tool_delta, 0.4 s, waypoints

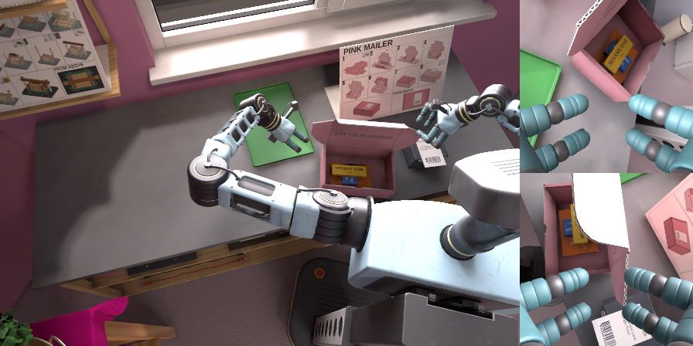R 478 936 573, -51 85 12, 19 -2 98, 28, tips 19 -22 109, 19 22 109, -19 22 109, -19 -22 109. L 124 999 565, 67 74 -11, 43 -50 -75, 32, tips 19 26 111, 19 -22 109, -19 -23 109, -19 26 111. Base. Camera 1956, -1 91 42, 100 1 0

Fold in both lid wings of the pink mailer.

R479524512515512507499t500500500i500500500m500500500r500500500 L579495492503492572497t500497499i500500499m500501500r500497499 B500500500
